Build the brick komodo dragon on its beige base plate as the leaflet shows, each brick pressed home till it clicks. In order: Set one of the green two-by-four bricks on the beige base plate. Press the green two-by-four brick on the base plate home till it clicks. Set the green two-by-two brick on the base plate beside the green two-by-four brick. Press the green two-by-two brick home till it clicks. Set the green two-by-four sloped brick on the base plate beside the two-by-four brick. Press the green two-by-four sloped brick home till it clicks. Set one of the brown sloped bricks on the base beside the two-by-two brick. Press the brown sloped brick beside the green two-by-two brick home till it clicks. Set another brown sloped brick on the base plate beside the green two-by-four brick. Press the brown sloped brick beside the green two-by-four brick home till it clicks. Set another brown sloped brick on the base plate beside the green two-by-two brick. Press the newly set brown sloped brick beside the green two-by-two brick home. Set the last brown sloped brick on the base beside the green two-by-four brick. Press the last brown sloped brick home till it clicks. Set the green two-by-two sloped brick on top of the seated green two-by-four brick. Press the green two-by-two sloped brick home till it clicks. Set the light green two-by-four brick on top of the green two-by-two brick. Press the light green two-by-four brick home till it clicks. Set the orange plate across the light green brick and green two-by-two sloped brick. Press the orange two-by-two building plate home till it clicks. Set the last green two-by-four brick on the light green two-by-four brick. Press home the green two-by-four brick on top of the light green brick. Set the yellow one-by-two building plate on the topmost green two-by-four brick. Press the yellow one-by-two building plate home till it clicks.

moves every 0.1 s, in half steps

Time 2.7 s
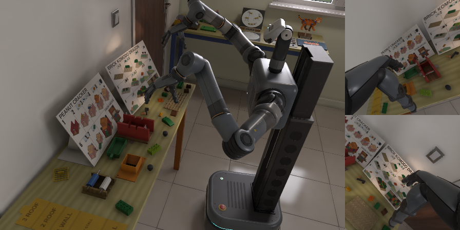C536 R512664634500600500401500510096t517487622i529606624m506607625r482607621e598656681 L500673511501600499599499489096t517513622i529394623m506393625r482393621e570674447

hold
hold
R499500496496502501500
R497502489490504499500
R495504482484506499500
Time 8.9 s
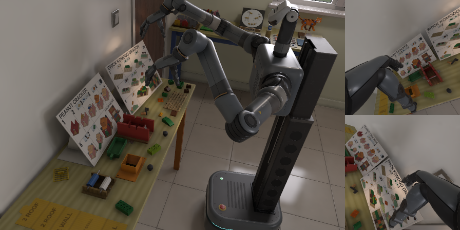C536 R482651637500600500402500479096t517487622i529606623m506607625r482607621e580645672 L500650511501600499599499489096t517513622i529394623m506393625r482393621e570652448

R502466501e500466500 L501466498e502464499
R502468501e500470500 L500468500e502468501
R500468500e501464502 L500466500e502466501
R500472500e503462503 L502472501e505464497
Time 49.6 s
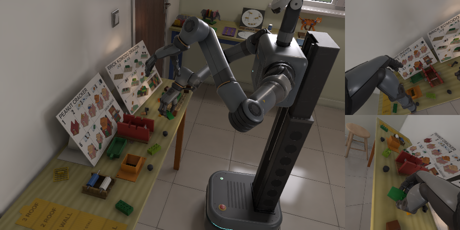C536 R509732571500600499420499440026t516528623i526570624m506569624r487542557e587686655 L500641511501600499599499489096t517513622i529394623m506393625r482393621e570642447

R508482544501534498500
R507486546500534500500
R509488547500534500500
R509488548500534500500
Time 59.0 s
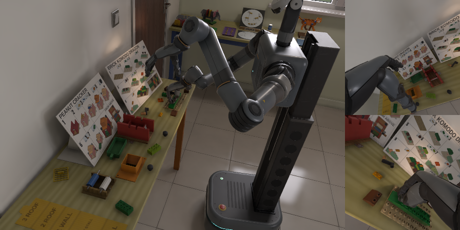C536 R514735603500600499404500528000t517543623i524553625m506547622r487540564e605695657 L500640511501600499599499489096t517513622i529394623m506393625r482393621e570642447

R500528500t500502500i500497499m500500501r500500497
R502532501t500501499i500499499m500503502r500500497e504502501
R502532501t501509496i500494497m500500501r500500497e503500503
R502528501t502521491i499488495m500495498r500501498
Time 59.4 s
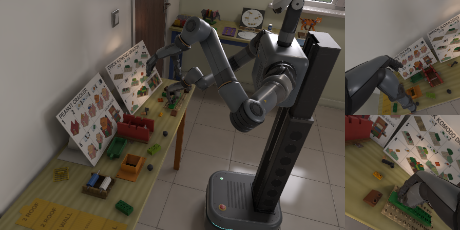C536 R514736603499600500404499528000t517542623i524552624m506546621r487541560e605695657 L501640510500600499599500489096t517513622i529394623m506393625r482393621e570642447

R503512503t503525489i499487494m500494497r500501498
R504496501m500492497r500501498
R506488502r500501498
R506484500r500501498
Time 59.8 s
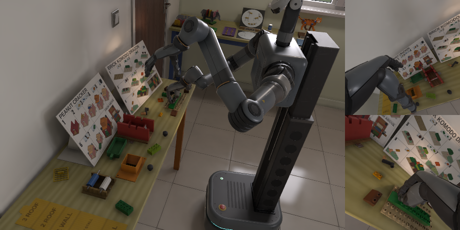C536 R515734603500600500404501528000t517545622i524553624m506546623r487542558e605695658 L500641511501600499599499489096t517513622i529394623m506393625r482393621e570642447

R511488497t503521490m500494496
R514500496i499487495
R509516498
R502526499t503522489i499486494m500493495
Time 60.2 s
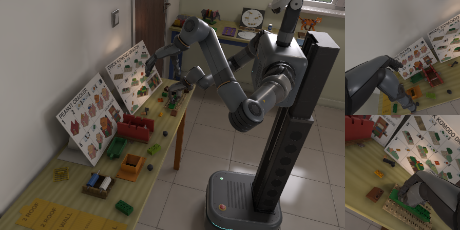C536 R517735602500600500404500528000t517545622i524553625m506545622r486543557e606696658 L500640511501600499599499489096t517513622i529394623m506393625r482393621e570642447

R500526500t502514494i499490496m500497498r500501498
R502530499t501507497i500495498m500502502
Rt500506497r500501498
R504526499t502515493i499490496m500499501r500500501
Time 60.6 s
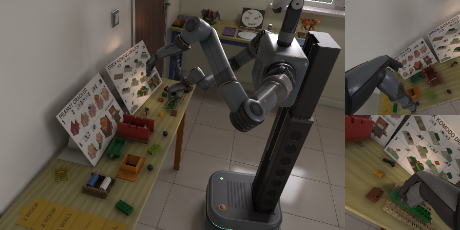C536 R516736602499600500404499528000t517544622i524554625m506544620r486543555e606696658 L501640511500600499599500489096t517513622i529394623m506393625r482393621e570642447

R504512499t503522490i499485494m500496499
R504494499i499486494
R502484499
R500474500e494492507
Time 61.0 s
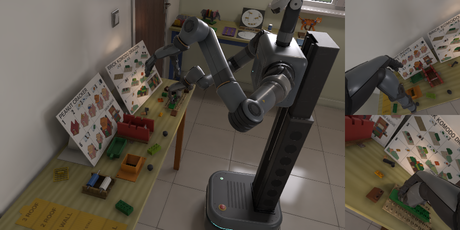C536 R517734602501600500404501528000t517546622i524553625m506545621r486543556e606696658 L500641511501600499599499489096t517513622i529394623m506393625r482393621e570642447

R502466501t501511495i500494497m500502500r500499502e491490508
R500466500t500492500i501506499m500510501r500499505e493492504
R500480500t499479502i501512500m500523504r500498508e495496503
R498492499t499480502i501513500m500519503r500499506
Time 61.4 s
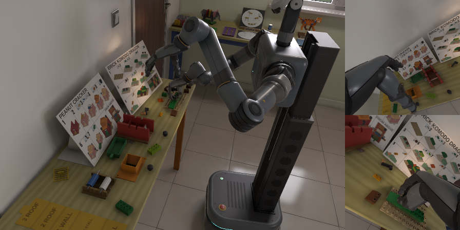C536 R517728602500600499404500528012t517533623i525562625m506561624r487541563e605694659 L500641511501600499599499489096t517513622i529394623m506393625r482393621e570642447

Rt499485501i501511500m500514501r500499505
Rr500499503
Rm500503500
R502498501
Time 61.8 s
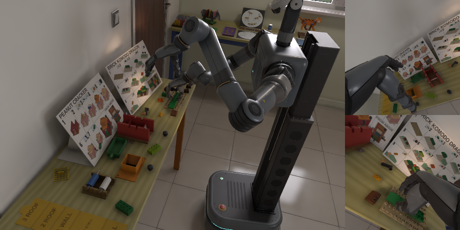C536 R517728602500600499404500528030t516524623i526570624m506570624r487540567e604694659 L500640511501600499599499489096t517513622i529394623m506393625r482393621e570642447

R501484502t500494500i501506500m500506500
R505468512t500492500i501508500m500508500
R517462541500498500500
R528464573
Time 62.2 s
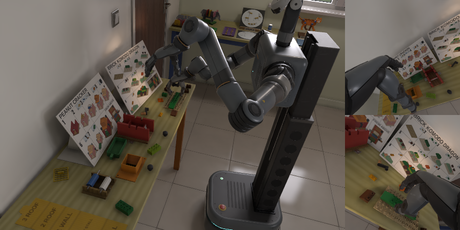C536 R519722608500600499404500527044t516517623i526578624m506577624r487540567e606692662 L500641510501600499599499489096t517513622i529394623m506393625r482393621e570642447

R535476592498496499500
R537490599500494500500e582452562
R539500599500496500500e587446557
R540504597500496500500
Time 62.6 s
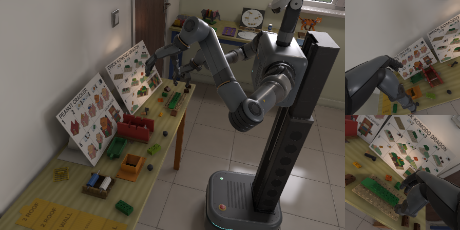C536 R528720629500600499403500524045t516516623i526578624m506578624r487540567e624683675 L500640511501600499599499489096t517513622i529394623m506393625r482393621e570642447

R538506597500496500500
R537508599500496500500
R539514599500496500500
R538522597502496501500
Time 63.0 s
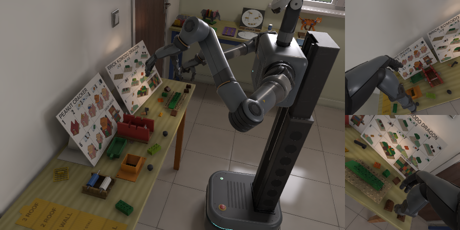C536 R536722651500600498402500521045t516516623i526578624m506578624r487540567e642670681 L500640511501600499599499489096t517513622i529394623m506393625r482393621e570642447

R534532587502496501500
R530542576e542472500
R517542547500498500500e520490497
R507534519
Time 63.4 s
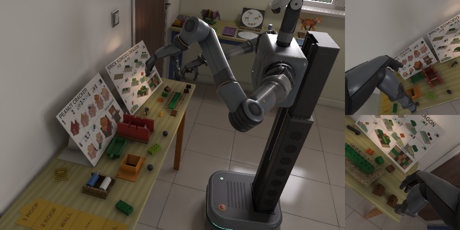C536 R541730664500600498402500518045t516516623i526578624m506578624r487540567e652664681 L500640511501600499599499489096t517513622i529394623m506393625r482393621e570642447

R503520505
R500506500
hold
hold
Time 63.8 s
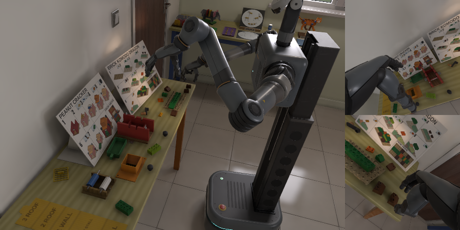C536 R541732664500600499402500519045t516516623i526578624m506578624r487540567e652665680 L500641511501600499599499489096t517513622i529394623m506393625r482393621e570642447

R498508499
R498518499502498501500
R498526499
R500532500
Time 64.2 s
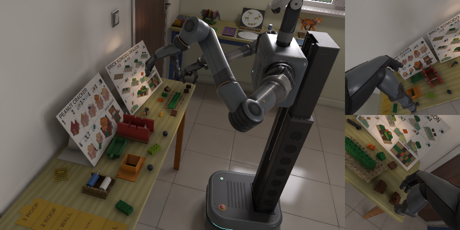C536 R541736664500600500402500518045t516516623i526578624m506578624r487540567e651668680 L500641511501600499599499489096t517513622i529394623m506393625r482393621e570642447

R500528500
R501520498
R500512500
R500508500
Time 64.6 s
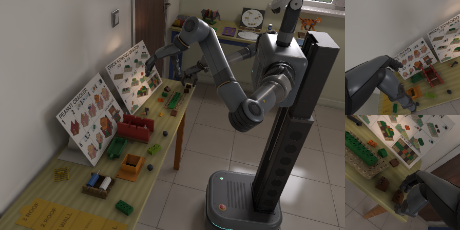C536 R541740664499600500402499518045t516516623i526578624m506578624r487540567e651671678 L500640511501600499599499489096t517513622i529394623m506393625r482393621e570642447

hold
hold
R502500501t500503500i500498500m500498500
Rt500506500i500496500m500496500
Ri500496500m500496500
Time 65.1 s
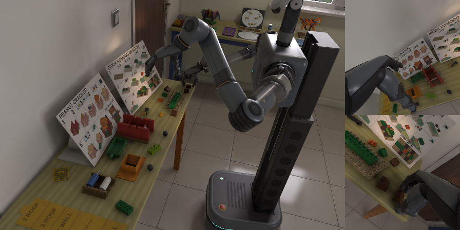C536 R541741664499600500402499518041t516519623i526576624m506576624r487540567e651671678 L500641511501600499599499489096t517513622i529394623m506393625r482393621e570642447

Rt500504500i500496500m500496500
Rt500503500i500496500m500496500
Rt500503500i500496500m500496500
Rt500503500i500496500m500496500
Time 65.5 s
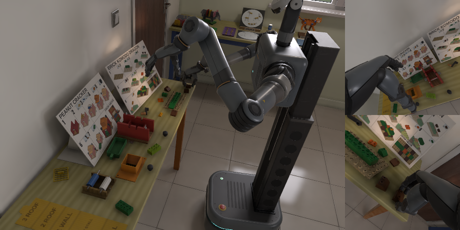C536 R541741664499600499402499518031t516523623i526571624m506571624r487540567e651671678 L500641511501600499599499489096t517513622i529394623m506393625r482393621e570642447

Rt500503500i500496500m500496500
Rt500499500i500501500m500496500
Rt501504500i500499500m500499500
Rt502515497i499493499m500495498r500500498
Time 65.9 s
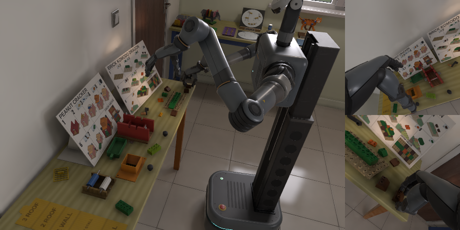C536 R541741664499600500402499518029t517523624i526570624m506568625r487540567e651671678 L500641511501600499599499489096t517513622i529394623m506393625r482393621e570642447

Rt503526492i499488497m500490496r500500497
Rt503527491i499486496m500488495r500500497
Rt503527491i499484496m500487496r500500497
Rm500487495r500500497
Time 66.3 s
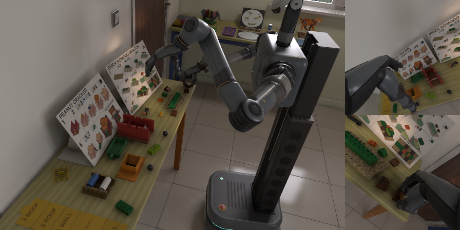C536 R541741664499600500402499518024t517527623i526569625m506567624r487540563e651671678 L500640511501600499599499489096t517513622i529394623m506393625r482393621e570642447

Rr500500497
Rr500500497
R500500500
R500486500r500501497
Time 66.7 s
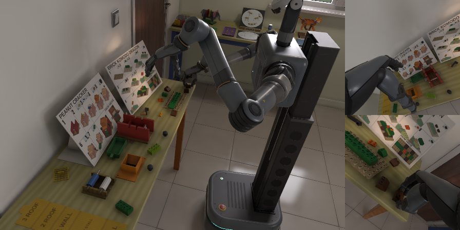C536 R541741664499600500402499518024t516527623i525569625m506567624r487540559e651671678 L500641511501600499599499489096t517513622i529394623m506393625r482393621e570642447

R498468499501496498500
R495458496500482500500
R492456491500470500500r500501499
R488460486500464500500
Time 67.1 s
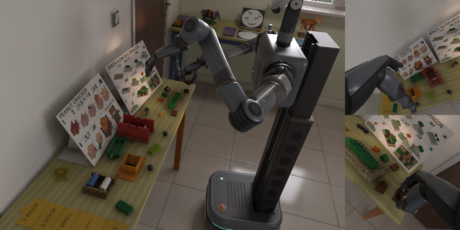C536 R540733663500600500400500506024t516527623i526569625m506567624r487542557e650662682 L500640511501600499599499489096t517513622i529394623m506393625r482393621e570642447

R483466480502464501500
R476472476501464502500
R475478472499464502500
R474482469499464502500
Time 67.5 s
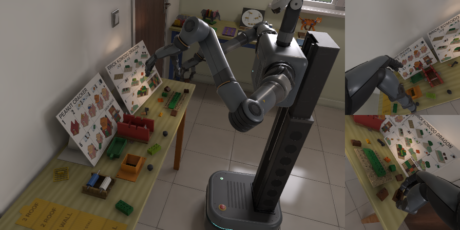C536 R536727658499600500402499478024t516527623i526569625m506567624r487542557e642650686 L500641511501600499599499489096t517513622i529394623m506393625r482393621e570642447

R473486471500464500500
R473492471500464500500
R472494469499464502500
R472496467499464502500
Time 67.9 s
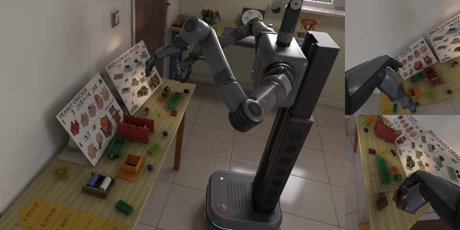C536 R530725652498600500412498452024t516527623i526569625m506567624r487542557e632647688 L500641511501600499599499489096t517513622i529394623m506393625r482393621e570642447

R472498469499464502500
R472500469499464502500
R472500467501464502500
R472502467501462502500
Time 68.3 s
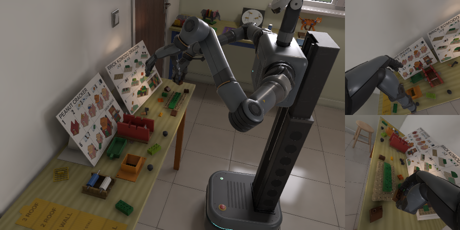C536 R523724644496600500428497430024t516527623i526569625m506567624r487542557e624655686 L500640511501600499599499489096t517513622i529394623m506393625r482393621e570642447

R472504469500464500500
R472506469499464502500
R474512469499464502500
R477518472499464502500
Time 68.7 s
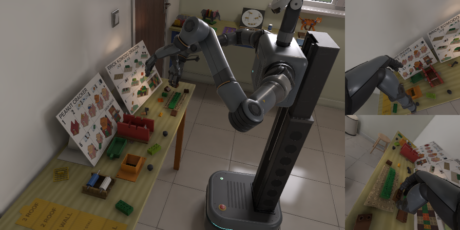C536 R517726638495600498451496413024t516527623i526569625m506567624r487542557e613663683 L500641511501600499599499489096t517513622i529394623m506393625r482393621e570642447

R480524477499466502500
R488526486500474500500
R496526493500484500500
R501514498
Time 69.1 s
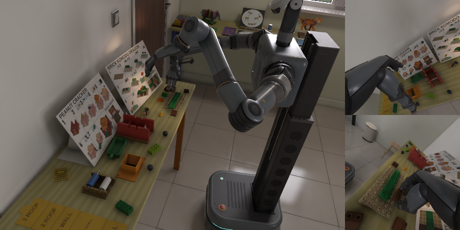C536 R514732634495600497469495405024t516527623i526569625m506567624r487542557e606669679 L500641511501600499599499489096t517513622i529394623m506393625r482393621e570642447

R502504501500498500500
hold
R500500500
hold
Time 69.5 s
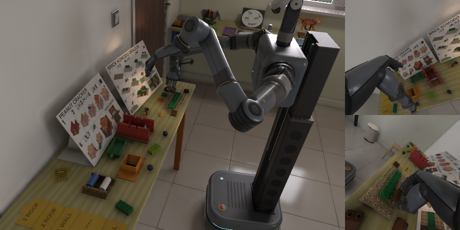C536 R514732634495600497470495405024t516527623i526569625m506567624r487542557e606669678 L500641511501600499599499489096t517513622i529394623m506393625r482393621e570642447

R499504502499500498500
R499508502495500494500
R500512500
R500514500499500498500
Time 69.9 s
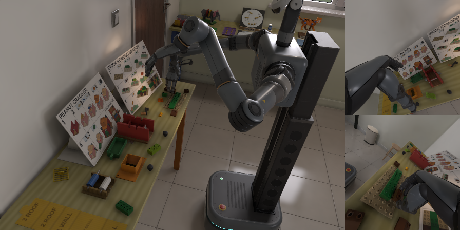C536 R514734634498600494470494405024t516527623i526569625m506567624r487542557e605670678 L500641511501600499599499489096t517513622i529394623m506393625r482393621e570642447

R500518500
R500518500
R500518500
R500514500
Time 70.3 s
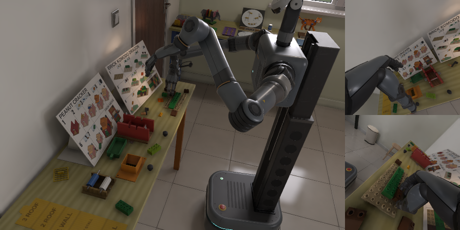C536 R514738634499600494470494405024t516527623i525569625m506567624r487542557e604672676 L500641511501600499599499489096t517513622i529394623m506393625r482393621e570642447

R500508500
hold
hold
hold
R500502500
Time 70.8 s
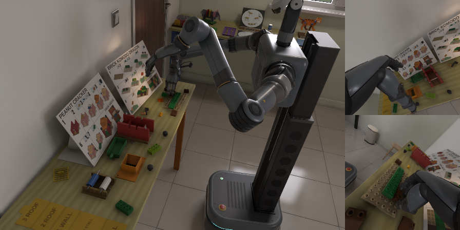C536 R514738634498600494470494405024t516527623i525569625m506567624r487542557e604672676 L501640511501600499599499489096t517513622i529394623m506393625r482393621e570642447

R502500501
R504500501500504500500
R504500499499506502500
R504502499
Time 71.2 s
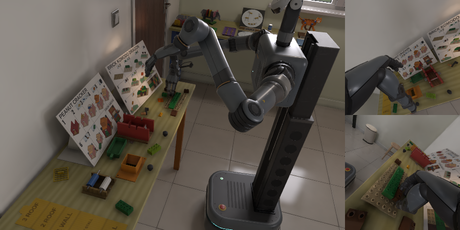C536 R515738634498600494467494406024t516527623i525569625m506567624r487542557e605672677 L500641511501600499599499489096t517513622i529394623m506393625r482393621e570642447

hold
R498502499
R496502499501498498500
R499502498500500500500
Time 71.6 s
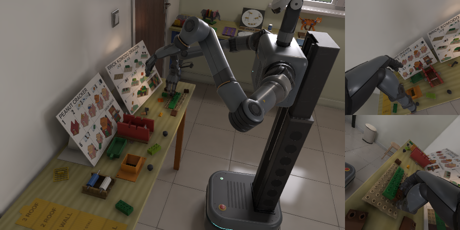C536 R515738634498600494468494406024t516527623i525569625m506567624r487542557e605672677 L500640511501600499599499489096t517513622i529394623m506393625r482393621e570642447

R503502497500504500500
R506502502500502500500
R505502504500496500500
R500502506500500500500e497492503
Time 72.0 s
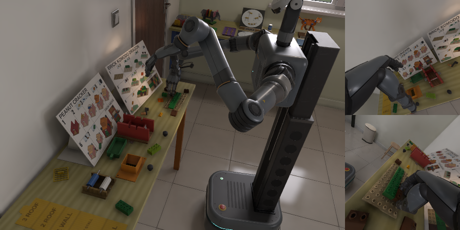C536 R515738634497600494468494406024t516527623i525569625m506567624r487542557e606672677 L500640511501600499599499489096t517513622i529394623m506393625r482393621e570642447

R494502505500504500500t504526491i499484495m500488496r500501500e495492503
R496502501e498498499
R499502498500500500500e499504498
R501502498500498500500
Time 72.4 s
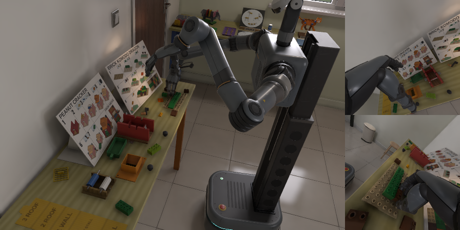C536 R515738634497600494466494406024t516527623i525569625m506566624r486543557e605671677 L500640511501600499599499489096t517513622i529394623m506393625r482393621e570642447

hold
R502506499
R502510499
R502516499
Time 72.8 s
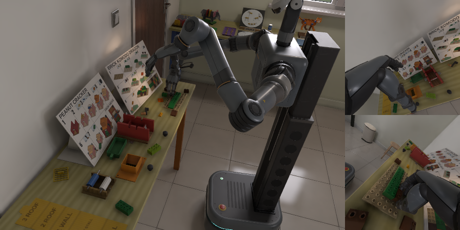C536 R515739634497600495467494406024t516527623i525569625m506566624r486543557e605672677 L501640511501600499599499489096t517513622i529394623m506393625r482393621e570642447

R502522499
R502520499
R502518499t504527491i499486496m500488495
R502512499
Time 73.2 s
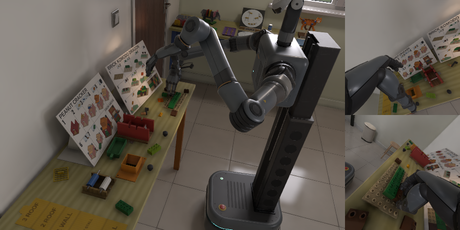C536 R515739634496600495467494406024t516527623i525568625m506566624r486543557e605672677 L501640511501600499599499489096t517513622i529394623m506393625r482393621e570642447

R502506499
R502504499
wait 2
R502502499
Rt503520494i499489497m500491496
R501500498t501507499i500496499m500497499
